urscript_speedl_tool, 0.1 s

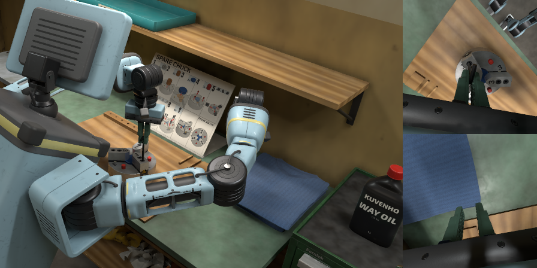R 203 731 1118, 0 100 -1, -65 0 -76, 22. L -103 703 1142, 0 100 -3, -99 0 16, 6. Base. Camera 893, 6 50 86, 99 -11 0

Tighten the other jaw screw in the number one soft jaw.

speedl(in_tool([0.000, 0.000, 0.000, 0.00, 0.00, 0.00]), a=5) # right
rq_move(204) # right
speedl(in_tool([0.002, -0.017, -0.003, 0.06, -0.07, -2.23]), a=5) # left
rq_move(255) # left
set_base([0.000, 0.000, 0.00])
